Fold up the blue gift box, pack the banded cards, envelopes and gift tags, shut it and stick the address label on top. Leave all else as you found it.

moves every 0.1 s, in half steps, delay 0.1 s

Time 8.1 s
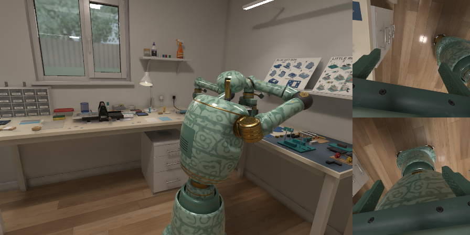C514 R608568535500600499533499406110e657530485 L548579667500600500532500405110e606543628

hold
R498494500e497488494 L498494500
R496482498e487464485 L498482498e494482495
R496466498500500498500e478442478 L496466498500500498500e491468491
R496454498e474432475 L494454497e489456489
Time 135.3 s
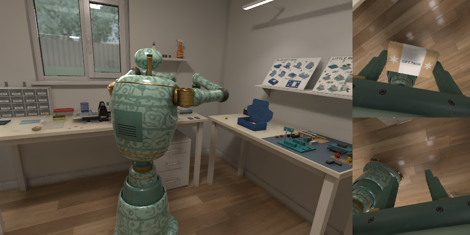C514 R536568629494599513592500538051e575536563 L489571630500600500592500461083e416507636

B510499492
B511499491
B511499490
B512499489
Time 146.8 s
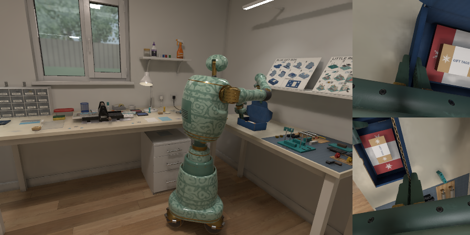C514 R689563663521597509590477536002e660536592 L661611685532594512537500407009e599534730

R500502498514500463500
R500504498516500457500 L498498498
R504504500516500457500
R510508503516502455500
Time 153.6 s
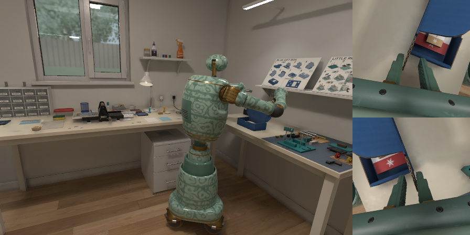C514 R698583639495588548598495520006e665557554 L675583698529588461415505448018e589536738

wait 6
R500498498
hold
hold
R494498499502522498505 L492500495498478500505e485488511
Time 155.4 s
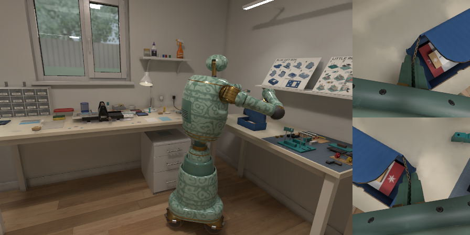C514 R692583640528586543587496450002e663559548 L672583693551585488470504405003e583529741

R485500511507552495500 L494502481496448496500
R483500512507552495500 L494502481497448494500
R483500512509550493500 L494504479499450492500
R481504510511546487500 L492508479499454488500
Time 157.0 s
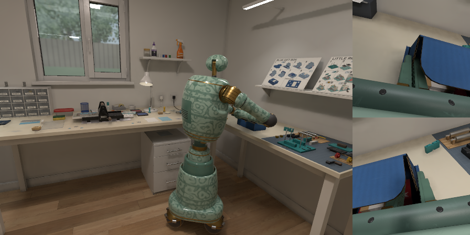C514 R678594640590529534535503406024e657575555 L661595683588530536538497408002e597553729

R457492484
R448490481
R454492481e480530498
R471494485e488516497
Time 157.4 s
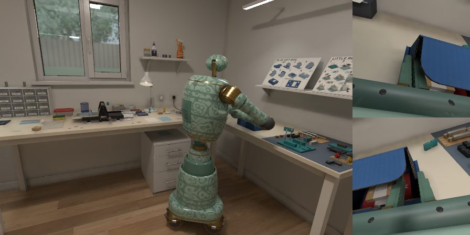C514 R669593637589529534535502406024e654580554 L661595683588530536538498408002e597553729

R492496483498498502500e502494484
R517490466483480510500
R533480447468462521510
R533470453461454526500
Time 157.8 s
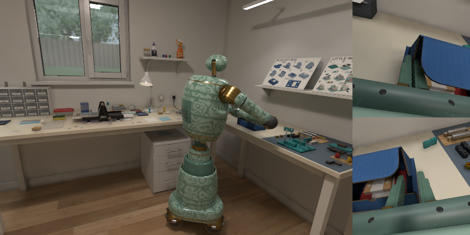C514 R670591631584536540544496410024e656576549 L661595683588530536538498408002e597553729

R523464474461452526522
R515458493461450526500
R514454503459450528512
R513452507459452528500
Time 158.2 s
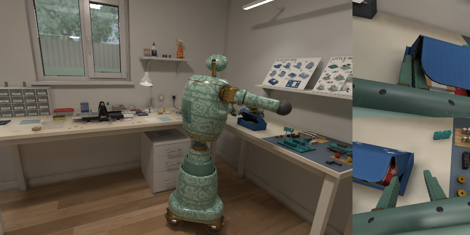C514 R674584626558563551574485435058e661548530 L661595683588530536538498408002e597553729

R511450507461452526510
R507454509461452526500
R502460516461450528506
R490474535461450528500
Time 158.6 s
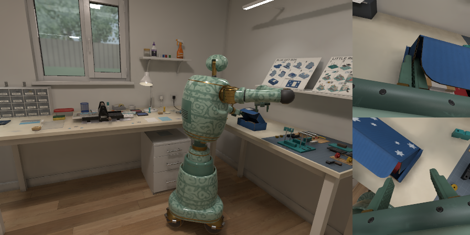C514 R676574628526586544594487469074e662530530 L661595683588530536539498408002e597553729

R481486552461450526504
R476496564459450526500
R473500568459452526504
R473500570461452526500
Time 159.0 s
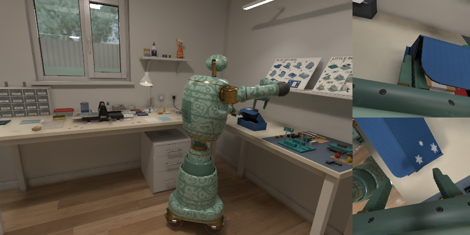C514 R673571640495598521600503508082e667522552 L661595683588530536539498408002e597553729

R473504572463454525500
R472530578472466517500
R470558575483478510500
R479568548491490505500
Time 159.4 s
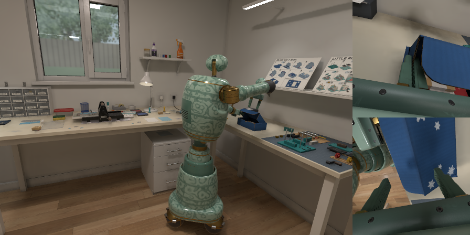C514 R667575656477597494591524534082e662521586 L661595683588530536539498408002e597553729

R492562519 L500500498500498498522
R500538502
hold
hold
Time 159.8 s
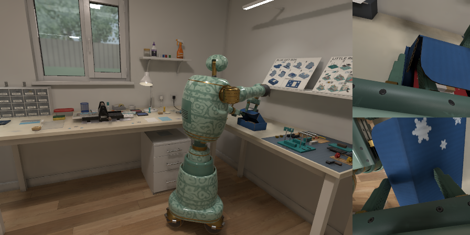C514 R665585660476597491590526536082e658529596 L661595683588529537539498408024e597554729

R500502500 L494498499
L477494490e483526506
L458490482e469554507
L450490479e464564502
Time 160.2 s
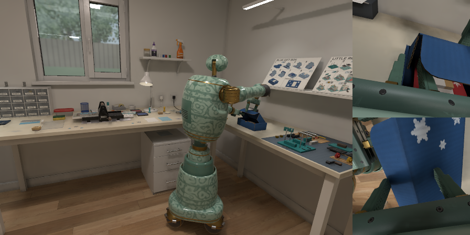C514 R665585660476597491590525536082e659529596 L658594681588529537539498408024e596556729

L454492481e468558499
L467494491e474538503
L481498506500504500496e476506516
L489500533502522504500
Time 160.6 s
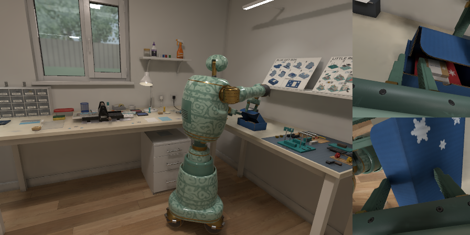C514 R665585660476597491590525536082e659529596 L650593679588529536539497408024e589567729

L488504557501542506495
L505508553499554508495
L533512531499558510495e433380550
L557516516501562512495e462406522
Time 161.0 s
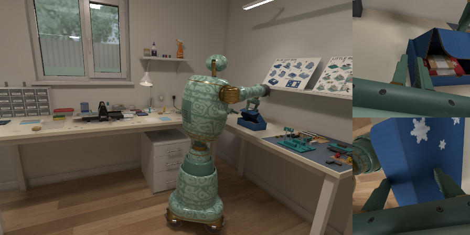C514 R665585661476597491590525536082e659529596 L650594688594533508509499400013e577547743

L569518511503564512497e481436508
L560520506503554510497
L535520491501528508500
L516518481500508504497e517520494
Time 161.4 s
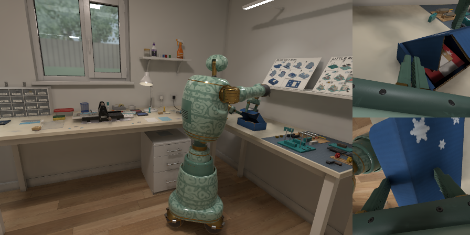C514 R665585661476597491590525536082e659529596 L663598690587540472470501405005e572533746

L508514483e508526497
L503516492500500500500e504522498
L500518496e500520500
L500518498e500518500
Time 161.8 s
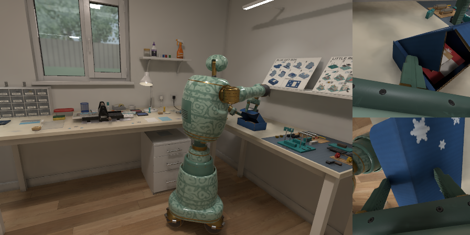C514 R665585661476597491590525536082e659529596 L664601687587540471468500405000e574537745

Le502512498
L498516498
hold
hold
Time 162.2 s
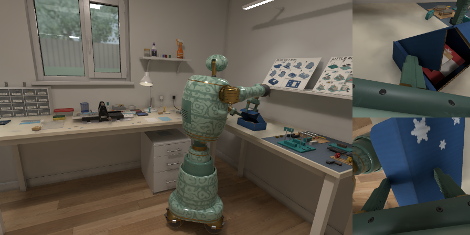C514 R665585660476597491590525536082e659529596 L664601687588539471468500405000e573540745

R500512500506500484495
R500522500513500467500
R502522500516500459495
R508518501516500457500
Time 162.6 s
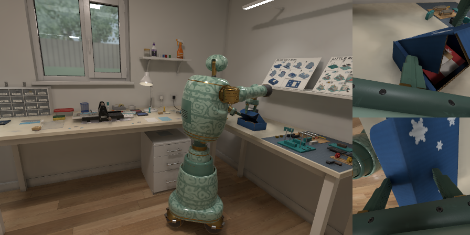C514 R665588660492600497593509536072e661529592 L664601687588538471468500405000e573540745

R510516503516498455495
R510516505516498457500
R510514505516500461495
R508514503513500467500
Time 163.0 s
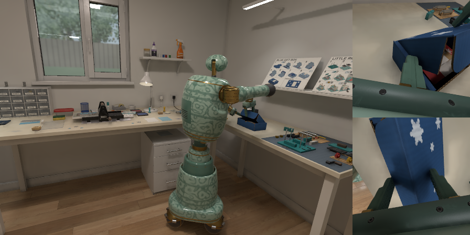C514 R667592661524597509590475536063e663527586 L664601687588538471468500405000e573540746

R504514502508500479495
R500516500505500490500
R498518500502498498495
R500520498
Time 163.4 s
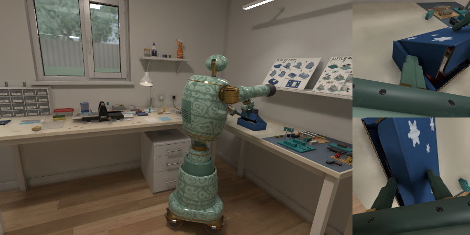C514 R667595661537592515585460533053e663527585 L664601687588538471468500405000e573540745

R500518498498500504495
R500516498495500506500
R500512500495500506495
R502508500
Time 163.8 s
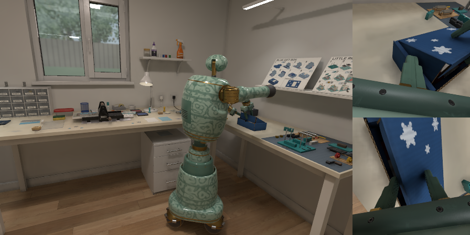C514 R666597661535592514586462534045e663529585 L664601687588539471468500405000e573540745

R502504500500500502497
hold
hold
R496508498492500515507 L497502506
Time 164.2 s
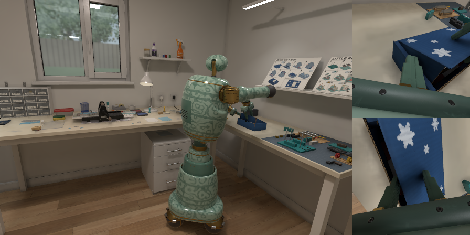C514 R666597661535592515586462534043e664529585 L664601687588538471468500405000e573540745

R492514495487500527518 L493488513e479492508
R488514495487500533500 L489474527
R487514493487502531508 L484464543
R485518492490502523500 L481456550
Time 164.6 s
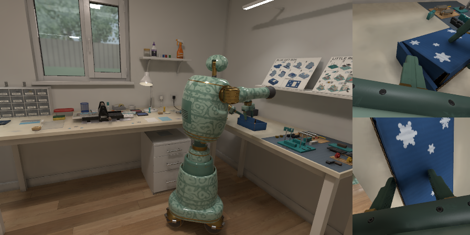C514 R665599660518598508591480536069e663531585 L663598692587540471468500405000e569538747

R485520492494500516500 L479458548
R486522495 L487472531
R490522497
R494516497
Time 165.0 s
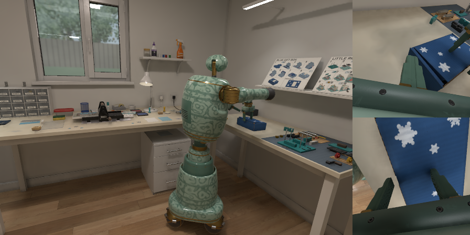C514 R662603659510599504592489536069e663534586 L659591700587541471468500405000e558533749

R496508500498500504503
hold
hold
hold
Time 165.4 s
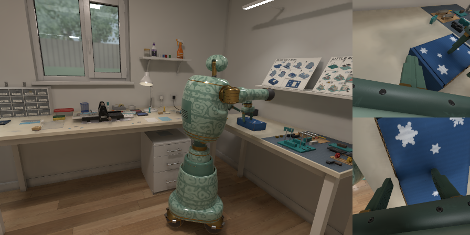C514 R662604659510599504593490536072e663535586 L659591700587541471468500405000e558533749

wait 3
L500500502
hold
hold
L500500500
hold
R498500500 L502500504502500500506e498504500
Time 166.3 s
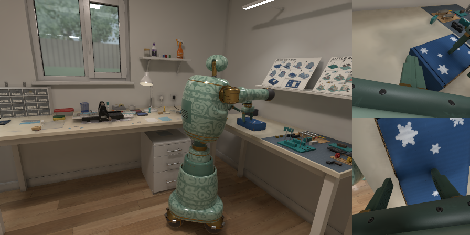C514 R662604659510599504593490536072e663535586 L659591700587541471468500405000e558533749

R498486500 L512500523516500502500e506492499
R498468498500500500495 L522498546530498501507e512480497
R505452494 L531498569546498503500e523466494
R513446489500500500495 L540496586556498504504e535456489
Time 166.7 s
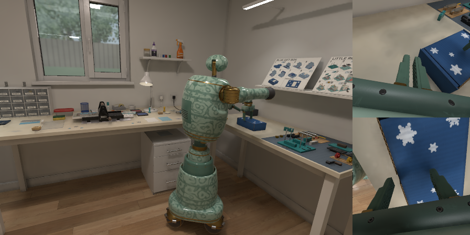C514 R662600659510599504593490536067e663533586 L663591707587545478469514406008e558532749

R530454481500500498500 L543496595560498504500e539460488
R545464474502500496495e507474469 L543494597562496504505e537468490
R551474471502500496500e508484465 L543494597562496506500e537482490
R553478469500500496495 L543490597562496504505e533492489
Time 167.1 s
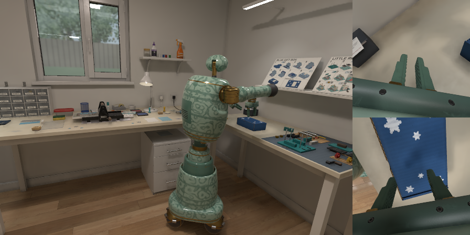C514 R669591655512599505592487536057e664527581 L672590727585552501469552421017e565524747

R555486467500500496500 L541494596562496504500e533510491
R557482469503500494495 L543492597562496504505e529518493
R555482469503500494500 L543490595562498504500e531530493
R553482469501500494495 L543492593560498504503e535540491
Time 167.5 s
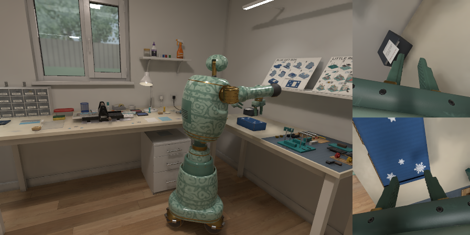C514 R681587648515599506592484536047e666526574 L681588748583549526468581451027e572525745

R553482469501500494500 L549508589554496503500e542554486
R553482471500500496495 L554526582544496502500
R545486476500500496500 L547540555526498501500
R532490481502500496495 L535540528
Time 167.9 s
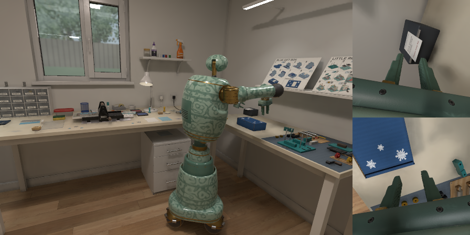C514 R693583642518598507591481536037e667526568 L692591766582538543466592481030e582534742

R515492489 L517526510
R502496496500500500495
hold
R498500500500500500495
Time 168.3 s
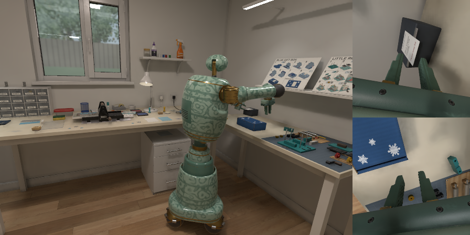C514 R696582641519598508591479536027e667526566 L696596768582537544467593483030e587540739

hold
R500500498500500500495
hold
R498498500500500500495
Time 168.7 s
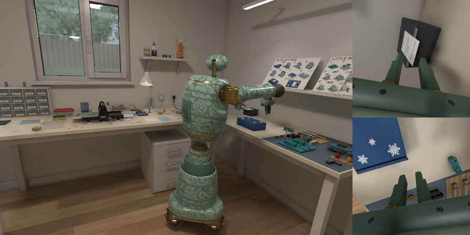C514 R696583640519598508591479536017e667526566 L696596768582537544467593482030e587540739

hold
R498498500500500498497
hold
R500500500500500500497
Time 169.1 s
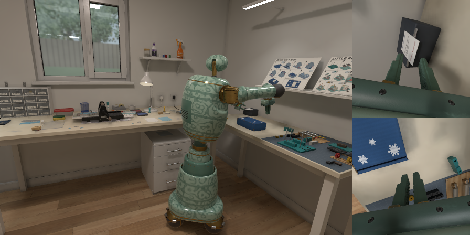C514 R696582641520598508591479536009e667526566 L696596768582537544467593482030e587540739

hold
R498500500500500500497 L502500502
L510504505
L521510510500500500497
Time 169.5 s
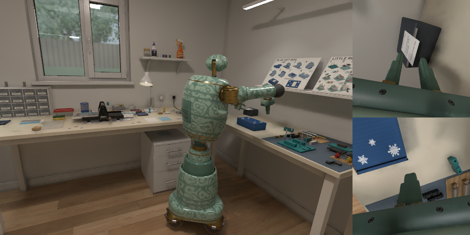C514 R696583641519598508591479536000e667526566 L696596769582537544467593482030e588541739

R500498498 L533514515
L536518518500502500500
L531514515
L519510512
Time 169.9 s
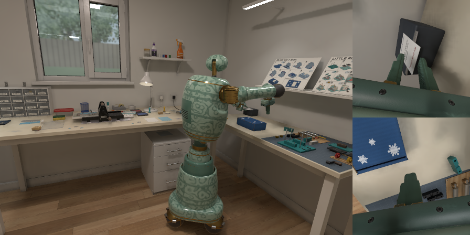C514 R696583640519598508591479536000e667526566 L703600772582538543467593483027e594545733

L508504505
L502500502
hold
L498498500500500500473
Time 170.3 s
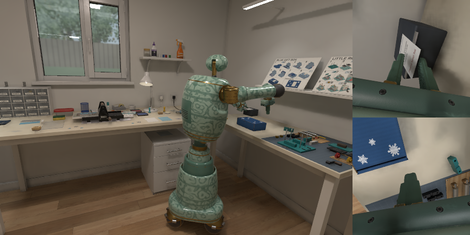C514 R696582641519598508591479536000e667526566 L705601773582538543467593483027e598548730

hold
hold
L498510498
hold
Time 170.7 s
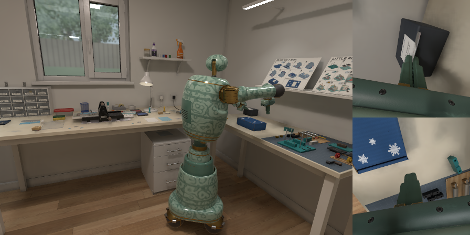C514 R696582640519598508591479536000e667526566 L705600773582537543467593483000e598548730

hold
L498502498
L492478495
L483446486
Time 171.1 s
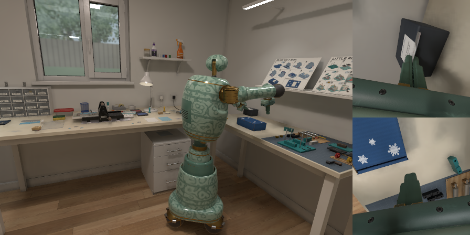C514 R696583641519598508591479536000e667526566 L705600773582537543467593483000e597548730

L459422466
L445422444
L450450417500502500500
L462478392500504500500
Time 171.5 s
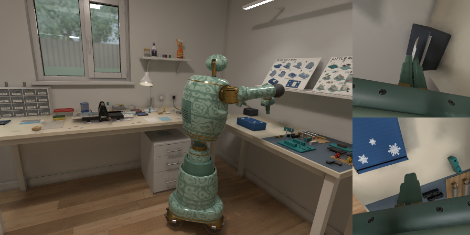C514 R696582640519598508591479536000e667526566 L697585764582537543467593483000e588534739

L470496378500504500500
L470500376500504500500
L470502376
L472502377500504500500e519504490
